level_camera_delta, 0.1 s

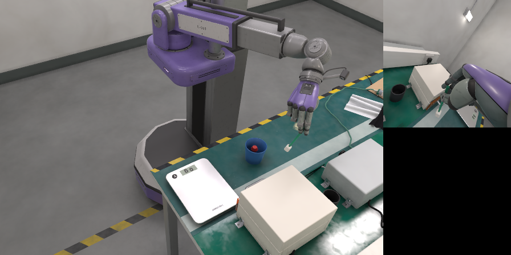R 341 656 693, 2 96 -27, -49 -23 -84, 5, tips 16 39 122, 24 62 122, 6 57 123, -8 30 74, -18 32 66. Camera 894, 1 69 73, 100 -1 0

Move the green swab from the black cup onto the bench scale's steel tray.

R458509506503485513497t500501499i500501501m500498499r500500499l501500501
